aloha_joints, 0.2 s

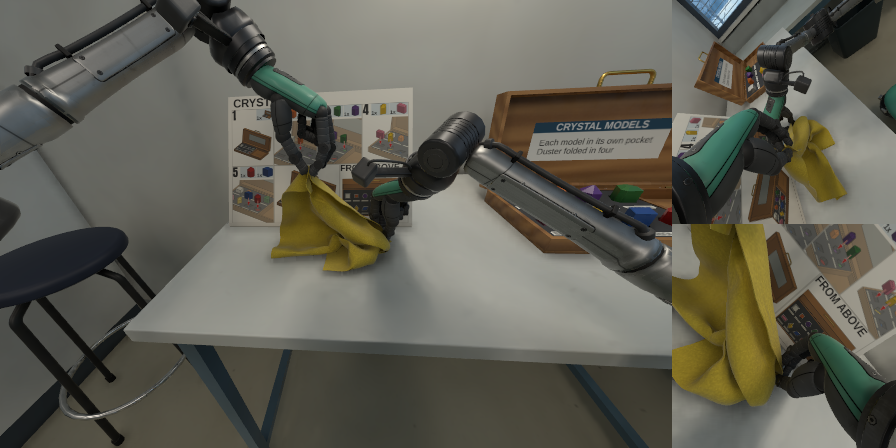R joints 101 28 -57 93 55 -83 32, 675 -39 15, 4 1 -100, 92 38 4, 2, tips 15 39 124, 24 58 126, 6 56 125, -10 40 66, -21 39 60. L joints 132 28 -73 61 118 -93 -43, 635 93 166, 0 2 -100, -7 100 2, 0, tips 16 -42 122, 23 -58 124, 6 -56 124, -10 -43 56, -22 -42 51. Torso joints 44. Base. Head 6 5. Camera 293 10 266, 85 10 -51, 9 -99 -5
[2.304, 0.495, -1.271, 1.060, 2.063, -1.631, -0.756, 0.00, 0.016, -0.042, 0.122, 0.023, -0.058, 0.124, 0.006, -0.056, 0.124, -0.010, -0.043, 0.056, -0.022, -0.042, 0.051, 1.768, 0.484, -1.000, 1.624, 0.960, -1.449, 0.566, 0.02, 0.015, 0.039, 0.124, 0.024, 0.058, 0.126, 0.006, 0.056, 0.125, -0.010, 0.040, 0.066, -0.021, 0.039, 0.060, 0.044, 0.000, 0.000, 0.000, 0.105, 0.086]

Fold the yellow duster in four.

[2.304, 0.494, -1.271, 1.058, 2.063, -1.632, -0.757, 0.00, 0.017, -0.053, 0.118, 0.022, -0.052, 0.122, 0.005, -0.051, 0.122, -0.010, -0.043, 0.055, -0.021, -0.041, 0.051, 1.763, 0.487, -1.002, 1.624, 0.958, -1.446, 0.564, 0.00, 0.015, 0.043, 0.124, 0.024, 0.050, 0.125, 0.006, 0.050, 0.126, -0.010, 0.040, 0.067, -0.021, 0.039, 0.060, 0.043, 0.000, 0.000, 0.000, 0.105, 0.086]
